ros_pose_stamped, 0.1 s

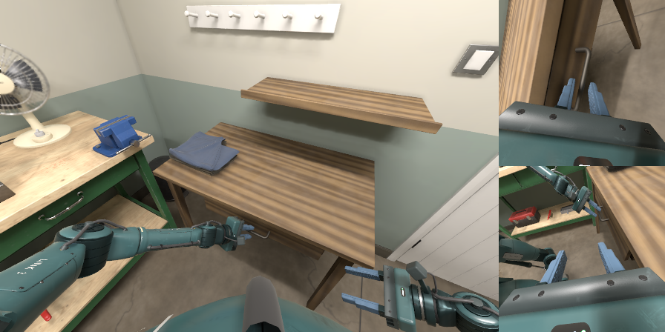R 292 -239 843, 37 80 -47, 91 -42 -1, 60. L 509 26 693, 46 -64 -62, -62 27 -73, 26. Base. Head 3 40. Camera 114 4 1371, 76 4 -64, 5 -100 0
right_pose: {position: {x: 0.2924, y: -0.2387, z: 0.8429}, orientation: {x: -0.725, y: -0.458, z: -0.431, w: 0.282}}
right_gripper: {position: 0.0601}
left_pose: {position: {x: 0.5090, y: 0.0258, z: 0.6935}, orientation: {x: -0.422, y: 0.796, z: -0.430, w: 0.059}}
left_gripper: {position: 0.0263}
base: {forward: 0.0000, left: 0.0000, turn_left: 0.000}
head: {pan: 0.052, tilt: 0.700}

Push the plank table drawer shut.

right_pose: {position: {x: 0.2922, y: -0.2385, z: 0.8429}, orientation: {x: -0.725, y: -0.458, z: -0.431, w: 0.282}}
left_pose: {position: {x: 0.4983, y: 0.0403, z: 0.7085}, orientation: {x: -0.424, y: 0.796, z: -0.429, w: 0.055}}
left_gripper: {position: 0.0333}
base: {forward: 0.0000, left: -0.0001, turn_left: 0.000}
